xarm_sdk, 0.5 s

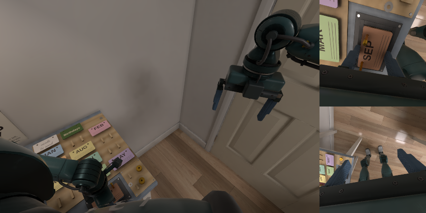R 463 -74 336, 0 0 -100, 0 -100 0, 110. L 198 264 25, 0 0 -100, -49 -87 0, 57. Base. Head 20 43. Camera 107 28 629, 69 25 -68, 34 -94 0
right.set_servo_cartesian([463.4, -74.1, 335.6, 180.0, 0.0, 0.0])
right.set_gripper_position(850)
left.set_servo_cartesian([197.9, 263.9, 24.7, -179.9, -0.2, -29.3])
left.set_gripper_position(440)
base.move(0.0, 0.0, 0.0)
head.move(20.2, 43.0)

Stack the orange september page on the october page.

right.set_servo_cartesian([463.6, -74.0, 335.7, 180.0, 0.0, 0.0])
left.set_servo_cartesian([198.1, 264.4, 24.2, -179.8, -0.2, -29.3])
left.set_gripper_position(556)
head.move(20.0, 43.0)
